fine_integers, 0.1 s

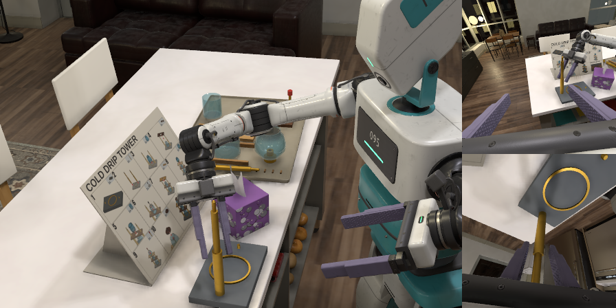R 526 32 144, -1 66 -75, -100 -1 0, 44. L 356 318 349, 74 -52 -42, -58 -82 0, 128. Base. Camera 707 1114 1055, -17 -84 -52, -97 23 -4
52602,3206,14443,-18166,17922,6874,4406,35605,31804,34903,22908,-7218,14616,12800,0,0,0

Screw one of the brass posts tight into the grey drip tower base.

52538,3663,16693,-19018,18759,5763,4406,35590,31829,34900,22907,-7210,14650,12800,-1,2,0
